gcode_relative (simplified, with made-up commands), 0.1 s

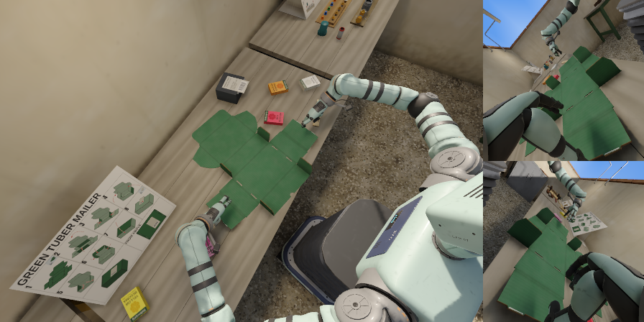R 506 -250 92, 5 17 -98, 26 95 17, 29, tips 13 10 91, 13 68 91, 5 37 62. L 514 267 92, 5 -17 -98, -24 96 -18, 81, tips 12 10 103, 18 -89 104, 3 -89 105. Base. Camera 325 312 937, 30 -26 -92, -73 -68 -4

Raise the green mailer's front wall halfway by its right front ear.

T1 G91 G1 X-9.7 Y10.8 Z1.4 A-0.7 B-0.5 C0.8 S20.7
T1 M100 (thumb) -1.1 -1.8 0.0
T1 M100 (index) -1.0 5.6 -0.8
T2 G91 G1 X1.2 Y-20.4 Z3.3 A1.5 B0.6 C-1.0 S70.3
T2 M100 (thumb) 1.0 -11.5 2.2
T2 M100 (index) 0.0 6.7 2.2
T2 M100 (middle) 0.0 3.5 0.1
